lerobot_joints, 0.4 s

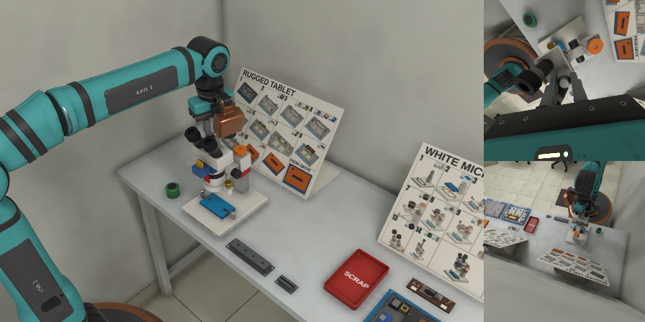R joints -4 -10 101 0 88 104, 559 37 279, 1 0 -100, 98 -18 1, 24. Base. Camera 28 -745 934, 49 61 -62, 77 -64 -3
{"j1.pos": -3.6, "j2.pos": -10.2, "j3.pos": 101.4, "j4.pos": 0.3, "j5.pos": 87.6, "j6.pos": 103.7, "grip.pos": 22, "forward.pos": 0.0, "left.pos": 0.0, "turn_left.pos": 0.0}

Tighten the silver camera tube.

{"j1.pos": -3.6, "j2.pos": -10.2, "j3.pos": 101.4, "j4.pos": 0.3, "j5.pos": 87.7, "j6.pos": 103.7, "grip.pos": 36, "forward.pos": 0.0, "left.pos": 0.0, "turn_left.pos": 0.0}
